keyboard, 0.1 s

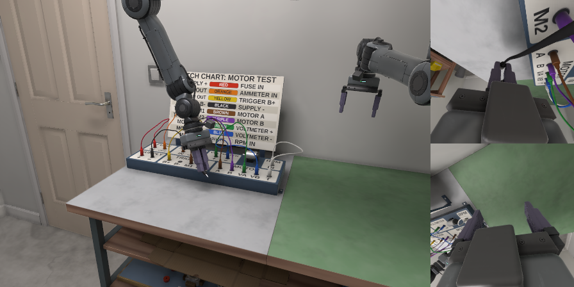R 510 232 979, -2 100 2, 86 2 -51, 94. L -38 405 867, 26 90 -35, 81 0 59, 11. Base. Camera 1353, 0 34 94, 100 -1 0

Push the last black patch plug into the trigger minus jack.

L> a7 r9 w5 i4 e4 j2 x11
